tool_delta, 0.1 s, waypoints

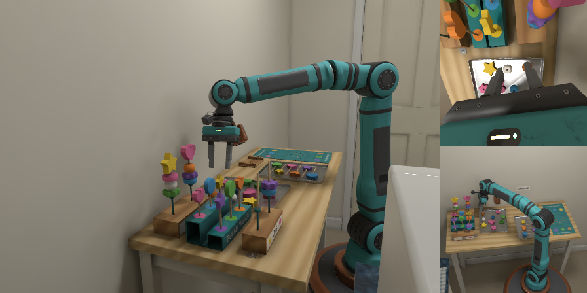R -12 279 927, -8 96 -27, -95 0 30, 44. Camera 413, -1 23 97, 100 4 0

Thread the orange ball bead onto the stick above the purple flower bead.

R457533563496503512500
